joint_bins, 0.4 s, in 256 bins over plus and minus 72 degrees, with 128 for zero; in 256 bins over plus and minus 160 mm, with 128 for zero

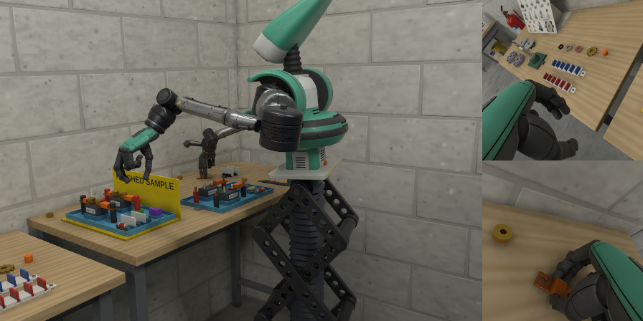R joints 67 53 -86 89 -145 77 -79, 546 -343 15, 1 -1 -100, 61 -80 1, 18, tips 15 30 124, 24 62 125, 7 63 125, -10 40 60, -21 39 55. L joints 108 120 -96 134 58 -81 59, 312 499 223, 0 0 -100, -71 -71 0, 36, tips 15 -21 125, 23 -72 126, 7 -72 126, -10 -40 66, -22 -39 59. Torso joints 325. Base. Camera -405 1478 502, 38 -90 -20, -92 -38 -3

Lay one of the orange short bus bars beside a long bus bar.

129 129 128 131 129 130 128 8 128 128 128 128 128 128 128 128 128 128 129 127 127 129 126 128 128 128 128 128 128 128 95 128 128 128 128 128 128 128 128 128 128 128 128 128 128 128 128 128 128 128
